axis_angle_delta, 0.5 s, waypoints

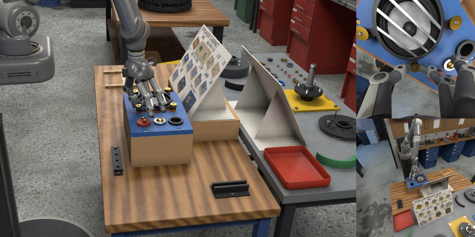R 454 -22 980, 4 -7 -100, 52 -85 9, 17, tips 0 -23 175, 30 94 176, 0 18 177, -30 94 176. Base. Camera 168 -1448 1694, 26 84 -47, 96 -27 5

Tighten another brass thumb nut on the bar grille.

position: -0.1 -0.2 1.0; rotation: -0.09 -0.12 -0.99 0.6; gripper: 2.5; thumb: 0.0 -0.5 0.0; index: 0.0 0.0 0.0; middle: 0.0 0.5 0.0; ring: 0.0 0.0 0.0
base: 0.0 0.0 0.0
